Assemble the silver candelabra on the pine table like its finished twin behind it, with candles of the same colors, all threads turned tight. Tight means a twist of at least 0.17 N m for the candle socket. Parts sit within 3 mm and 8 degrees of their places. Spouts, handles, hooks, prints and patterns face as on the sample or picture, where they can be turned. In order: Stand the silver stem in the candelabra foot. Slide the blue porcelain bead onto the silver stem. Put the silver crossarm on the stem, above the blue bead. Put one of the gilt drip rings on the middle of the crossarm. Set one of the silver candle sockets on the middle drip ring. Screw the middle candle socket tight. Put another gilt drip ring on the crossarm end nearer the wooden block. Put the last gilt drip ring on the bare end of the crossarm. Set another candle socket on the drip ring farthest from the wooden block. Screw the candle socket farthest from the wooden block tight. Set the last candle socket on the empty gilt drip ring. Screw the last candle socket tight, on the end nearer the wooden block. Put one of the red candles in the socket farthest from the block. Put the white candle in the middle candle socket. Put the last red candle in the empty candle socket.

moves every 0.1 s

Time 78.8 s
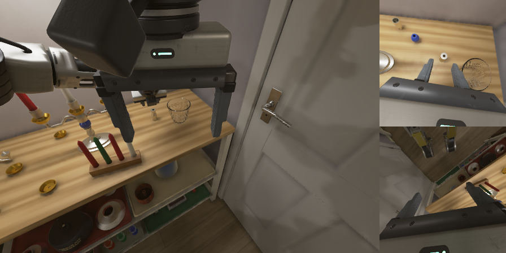C543 R496540288500600500400500492110e569493297 L463588381480579558594499533045e430521300 E495543

R501500500 B500500440
B500500445
B500500455
L499500500 B500500471
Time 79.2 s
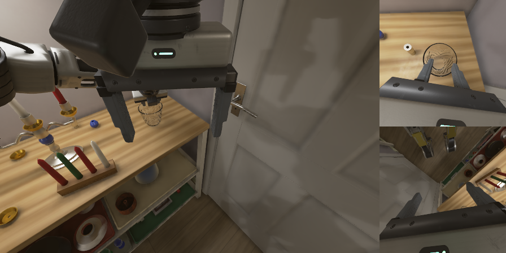C543 R496540288500600500400500492110e567493298 L463588381480579558594500533045e428521298 E495543

L498500500 B500500489
L497500500
R499500500
hold
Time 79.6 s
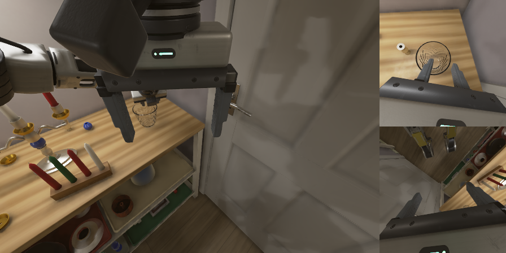C543 R496540288500600500400500492110e568493298 L463588381480579558594500533045e428521298 E495543

R500500500
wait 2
L498500500
L489500499500502500500
L478500498500503500500
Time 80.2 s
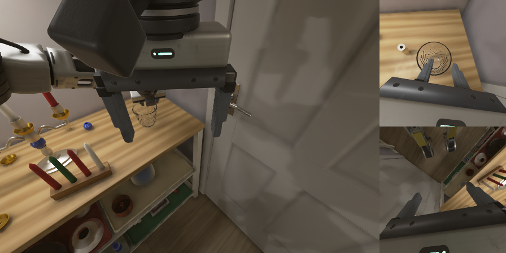C543 R496540288500600500400500492110e567493298 L461588380481579558595500532045e426521298 E495543

L466500498500505500500
L458500498500506500500
L454500497500506500500
L454501496500507500500
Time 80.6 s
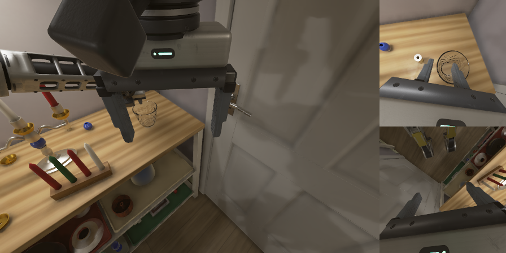C543 R496540288500600500400500492110e567493298 L444588380485579560597500524045e412520292 E495543

L456505497500507500500e471500482
L460510497500507500500
L473517498500506500500
L486521499500505500500
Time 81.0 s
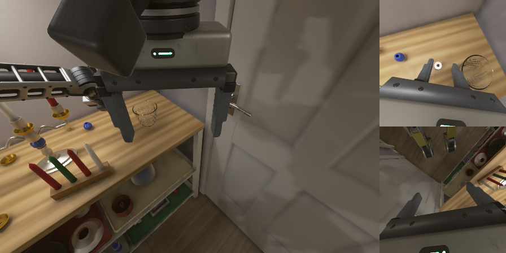C543 R496540288500600500400500492110e567493298 L427592378492579561599499514045e401522285 E495543

L496517500
L499510501500502501500
hold
L500501500500500500500
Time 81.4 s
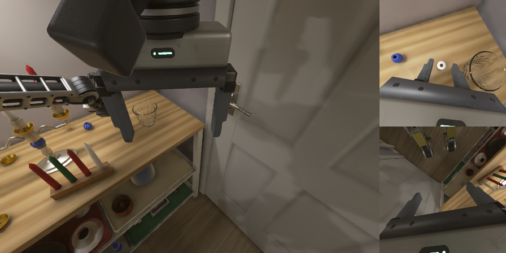C543 R496540288500600500400500492110e567493298 L426597378493579561599500510045e401525285 E495543

hold
hold
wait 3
L500508501
L500517503
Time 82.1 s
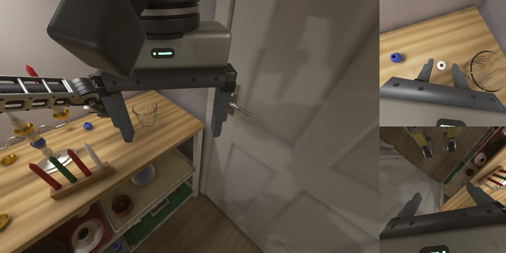C543 R496540288500600500400500492110e567493298 L426600379493579561599500510045e401526286 E495543

L500523504
L499523505
L499520504
L500516503
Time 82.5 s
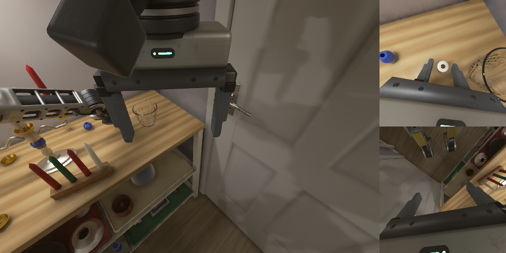C543 R496540288500600500400500492110e567493298 L426609381494579561599500510045e404532288 E495543

L500512502
L500508502
L500504501
hold
